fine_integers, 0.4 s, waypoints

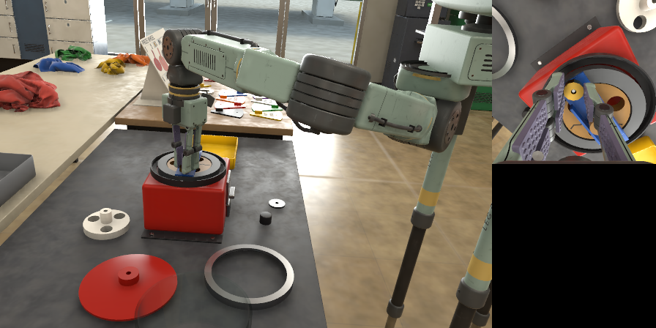R 713 -21 176, 1 0 -100, 83 -56 0, 23. Base. Camera 569 794 554, 1 -91 -42, -100 -4 6
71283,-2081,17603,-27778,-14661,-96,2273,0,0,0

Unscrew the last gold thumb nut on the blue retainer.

71204,-2138,17735,-31107,-4331,0,3773,-2,-6,-1
